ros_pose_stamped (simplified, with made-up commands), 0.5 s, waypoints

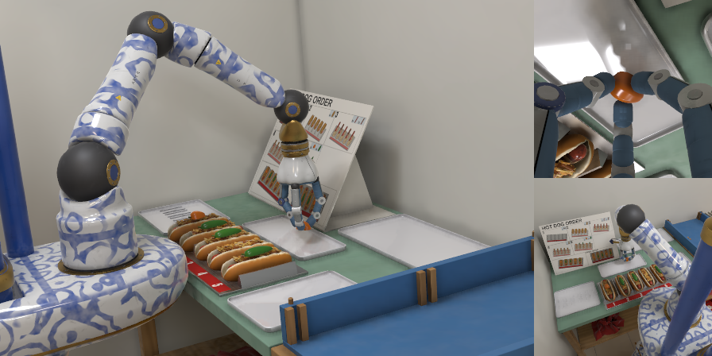R 524 75 47, 0 -1 -100, 38 -92 1, 17, tips 0 -16 147, 14 8 147, -15 9 146. Base. Camera -301 -1544 609, 41 88 -24, 89 -44 -9
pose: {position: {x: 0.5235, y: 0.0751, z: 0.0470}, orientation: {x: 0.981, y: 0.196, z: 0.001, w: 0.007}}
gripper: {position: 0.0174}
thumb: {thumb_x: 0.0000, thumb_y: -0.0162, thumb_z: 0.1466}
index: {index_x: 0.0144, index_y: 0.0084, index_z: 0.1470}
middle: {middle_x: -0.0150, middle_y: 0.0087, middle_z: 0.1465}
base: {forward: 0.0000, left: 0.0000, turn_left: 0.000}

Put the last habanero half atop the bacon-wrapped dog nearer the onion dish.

pose: {position: {x: 0.5225, y: 0.0511, z: 0.0460}, orientation: {x: 0.892, y: 0.452, z: -0.003, w: 0.007}}
gripper: {position: 0.0026}
thumb: {thumb_x: 0.0000, thumb_y: -0.0110, thumb_z: 0.1446}
index: {index_x: 0.0074, index_y: 0.0034, index_z: 0.1429}
middle: {middle_x: -0.0076, middle_y: 0.0053, middle_z: 0.1435}
base: {forward: 0.0000, left: 0.0002, turn_left: 0.000}
